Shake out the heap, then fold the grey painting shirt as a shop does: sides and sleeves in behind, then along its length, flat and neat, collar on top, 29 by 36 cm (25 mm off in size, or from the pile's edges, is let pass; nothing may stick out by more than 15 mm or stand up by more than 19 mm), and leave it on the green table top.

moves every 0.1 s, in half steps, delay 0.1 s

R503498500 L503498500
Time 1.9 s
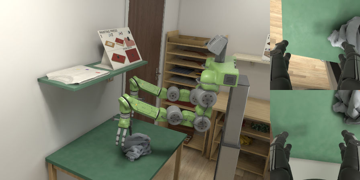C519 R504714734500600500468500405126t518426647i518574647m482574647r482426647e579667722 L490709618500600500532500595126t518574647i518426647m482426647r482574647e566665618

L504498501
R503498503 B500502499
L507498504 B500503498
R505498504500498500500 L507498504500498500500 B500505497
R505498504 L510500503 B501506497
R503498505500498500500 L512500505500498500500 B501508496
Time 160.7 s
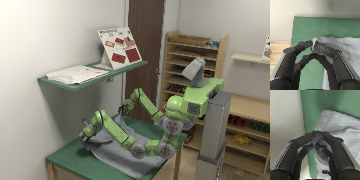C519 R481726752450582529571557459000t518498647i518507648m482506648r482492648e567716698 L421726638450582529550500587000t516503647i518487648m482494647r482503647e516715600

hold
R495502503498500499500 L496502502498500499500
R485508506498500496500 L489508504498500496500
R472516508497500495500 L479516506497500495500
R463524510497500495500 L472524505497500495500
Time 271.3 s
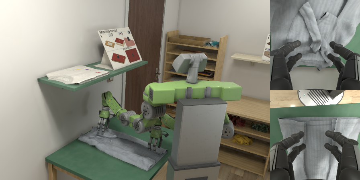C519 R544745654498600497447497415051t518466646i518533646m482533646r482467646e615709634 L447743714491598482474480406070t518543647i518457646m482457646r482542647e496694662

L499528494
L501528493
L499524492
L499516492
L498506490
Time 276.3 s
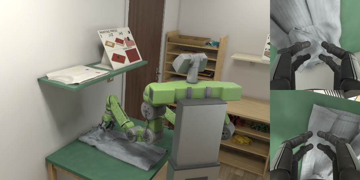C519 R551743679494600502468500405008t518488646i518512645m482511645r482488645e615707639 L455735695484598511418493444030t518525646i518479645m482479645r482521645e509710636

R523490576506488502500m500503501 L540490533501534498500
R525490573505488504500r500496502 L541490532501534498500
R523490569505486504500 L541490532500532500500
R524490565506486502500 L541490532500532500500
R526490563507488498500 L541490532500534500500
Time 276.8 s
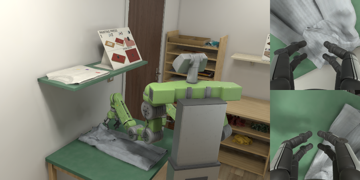C519 R556740701491599504481502402012t518486647i518514647m482514646r482486647e613704647 L466733705488598516404493474041t518529647i518471646m482472646r482529646e511709640

R527488561508490496500 L540490530500534500500
R530486564510490498500 L538492529501532498500
R535484568510488498500 L538492526501532498500
R539482569510488498500 L538492526500534503500
R542480571510488498500 L542492527501534508500
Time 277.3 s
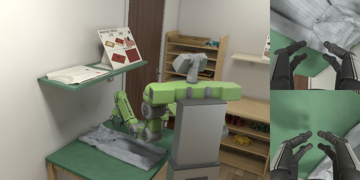C519 R563738717492599509491509401012t518486647i518514647m482514646r482486647e611702653 L475731713494598518400493501041t518529647i518471646m482471646r482529646e512708643

R544480573510490498500 L544492529502534510500
R545478571510490498500e503480534 L548492530501534508500
R545478568511488496500 L551492532501534508500
R543478567511488496500 L554492532501534508500
R541480563510488498500 L554492532501534508500
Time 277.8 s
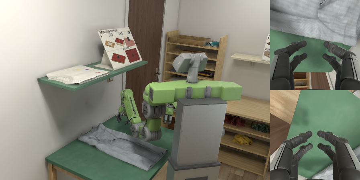C519 R575732739493598517503517402012t518486647i518514647m482514646r482486647e612697664 L488730722492597521407485535041t518529647i518471646m482471646r482529646e517709648

R541482560510490498500 L556492533501534508500
R539482553510490498500 L556492533501534508500
R534484547510488498500 L556492533501534508500
R528484539511488496500 L554492532502534507500
R523488529511490496500 L551492529502534507500
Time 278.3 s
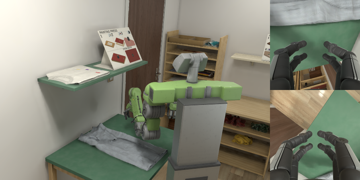C519 R585728754493597524514525404012t518486647i518514647m482514646r482486647e614694671 L502728732491597524424478561041t518529647i518471646m482471646r482529646e523709654

R517492520510490498500 L548492527501534508500
R511494512510490498500 L545492524501534508500
R505496504506492499500 L542494522501534508500
L536496519502534510500
L530496517501534508500
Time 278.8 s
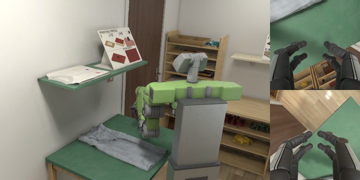C519 R588726759493595530522531407012t518486647i518514647m482514646r482486647e615695671 L513727739492596526446473580041t518529647i518471646m482471646r482529646e526708658

L525496513502534507500
L516496508501534508500
L510496503501532508500
L506498499502520504500
hold
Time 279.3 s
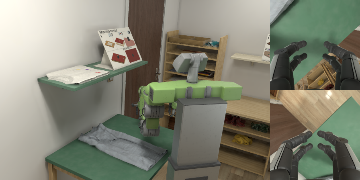C519 R588726759492595530522531407012t518486647i518514647m482514646r482486647e615695671 L519726743493595530477470593041t518529647i518471646m482471646r482529646e529709660

hold
L500498497500500500500
hold
B501500502
B502499510
B505497521
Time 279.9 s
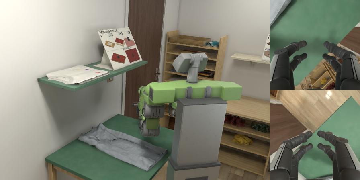C519 R588726759492595530522531407012t518486647i518514647m482514646r482486647e615695672 L519726743493595530478469593041t518529647i518471646m482471646r482529646e528709660

B508495533
B511494544
B514494554
B516493562
B518492568
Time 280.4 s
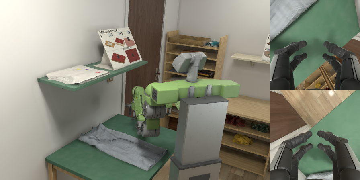C519 R568726763488595529534531411012t518486647i518514647m482514646r482486647e606695680 L502726738489595529466469589041t518529647i518471646m482471646r482529646e522709657

B519491574
B520491578
B520490580
B520490581
B520491580
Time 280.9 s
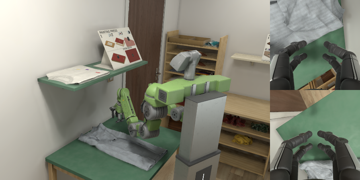C519 R521726762481595524559531425012t518486647i518514647m482514646r482486647e580695696 L466726719481595525441469575041t518529647i518471646m482471646r482529646e508709646

B519491577
B518492571
B517492566
B515493558
B512494549
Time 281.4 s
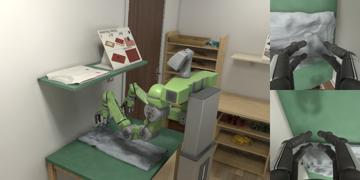C519 R482726750475595518577531443012t518486647i518514647m482514646r482486647e557695702 L440726694475595519424469557041t518529647i518471646m482471646r482529646e500709635

B509495539
B507496528
B504498517
hold
hold
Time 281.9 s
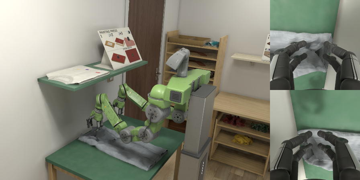C519 R467726742473595515582531452012t518486647i518514647m482514646r482486647e549695702 L432726682474595516418469548041t518529647i518471646m482471646r482529646e498709631

hold
hold
hold
R494504508500500497500
R487508515497500495500
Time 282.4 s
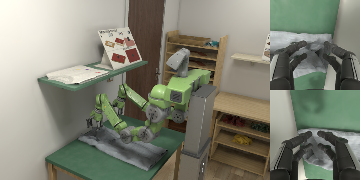C519 R467726742473595515582531452012t518486647i518514647m482514646r482486647e548694703 L432726681473595516418469548041t518529647i518471646m482471646r482529646e498709631

R477514528495500493500
R469520537497500495500
R462526546497500495500
R459530549497500495500
R457532548497500495500
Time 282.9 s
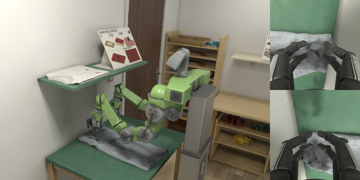C519 R460731750479597512584524451012t518486647i518514647m482514646r482486647e540691709 L432726681473595516418469548041t518529647i518471646m482471646r482529646e498709631

R460534545498500496500
R466532534498500496500
R474530522498500496500
R484530513500500497500
R491530505498500499500
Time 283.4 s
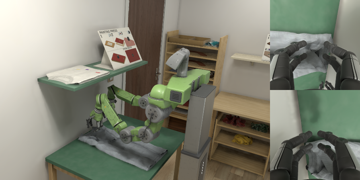C519 R450740760485599508585517451012t518486647i518514647m482514646r482486647e527683718 L432726682473595516418469548041t518529647i518471646m482471646r482529646e499709631

R494532501498500499500
R494528501
R497526500500500497500
R496520499
R495514496
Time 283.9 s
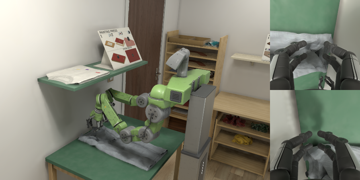C519 R448749762488599507586514451012t518486647i518514647m482514646r482486647e523681720 L432726681473595516418469548041t518529647i518471646m482471646r482529646e499709631

R495510491
R494506485
R492504478
R491502474
R491504474
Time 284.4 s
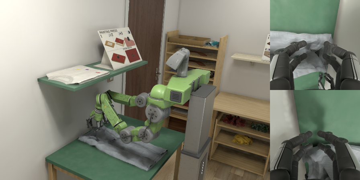C519 R445752759488599507586514451012t518486647i518514647m482514646r482486647e521682719 L432726681473595516418469548041t518529647i518471646m482471646r482529646e499709631

R491506474
R493506474
R495508475
R494510476
R494512476
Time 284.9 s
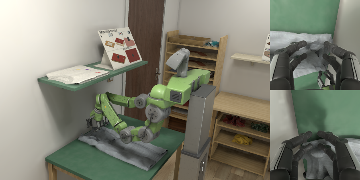C519 R442755752488599507586514451012t518486647i518514647m482514646r482486647e520683715 L432726681473595516418469548041t518529647i518471646m482471646r482529646e499709631

R495512478
R497510482
R499506486
R502504491
hold
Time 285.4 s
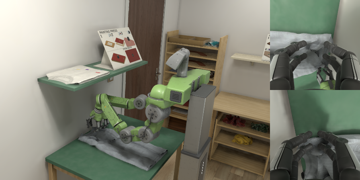C519 R440757748488599507586514451012t518486647i518514647m482514646r482486647e519684713 L432726681473595516418469548041t518529647i518471646m482471646r482529646e499709631

hold
R503496500
R504492498
R504484498m500500501
R505474497
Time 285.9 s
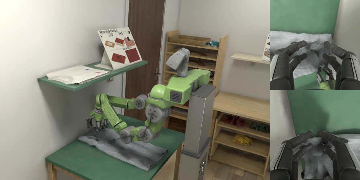C519 R440757748488599507586514451012t518486647i518514647m482514646r482486647e519684713 L432726681473595516418469548041t518529647i518471646m482471646r482529646e499709631

R505464497
R508460496
R507458498
R505460497m500500499
R504462498
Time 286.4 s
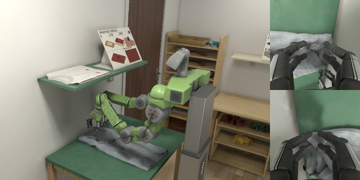C519 R441747747488599507586514451012t518486647i518514647m482514647r482486647e521682712 L432726681473595516418469548041t518529647i518471646m482471646r482529646e499709631

R505470497
R505480497
R504490498
hold
hold
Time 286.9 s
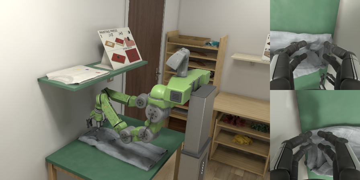C519 R442742747488599507586514451012t518486647i518514647m482514646r482486647e521681712 L432726681473595516418469548041t518529647i518471646m482471646r482529646e499709631

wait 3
R504498495
hold
hold
R503496500
hold
hold
R508498496 L507498498 B502500500
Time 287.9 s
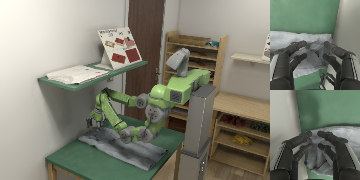C519 R442742747488599507586514451012t518486647i518514647m482514646r482486647e521681712 L432726681473595516418469548041t518529647i518471646m482471646r482529646e499709631

R515498494e507500498 L514498496e500502500 B505501500
R519498493 L519498493 B509501501
R522500492 L520500491 B511501501
R525502492 L523502491 B513501501
R528500492 L525498492 B513502501
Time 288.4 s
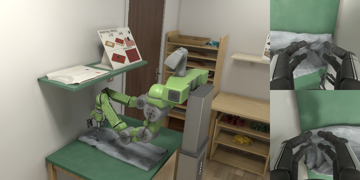C519 R442742747488599507586514451012t518486647i518514647m482514646r482486647e521684712 L432726681473595516418469548041t518529647i518471646m482471646r482529646e497711631

R526498491 L525498492 B512502501
R523498491 L522498492 B510501500
R516496493 L516496493 B507501500
L508498496500502500500
R504498498
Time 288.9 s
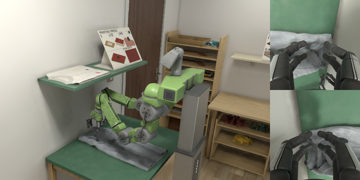C519 R441742747488599507586514451012t518486647i518514647m482514646r482486647e521687712 L432726682473595516418469548041t518529647i518471646m482471646r482529646e496712631

hold
hold
hold
hold
R501498498
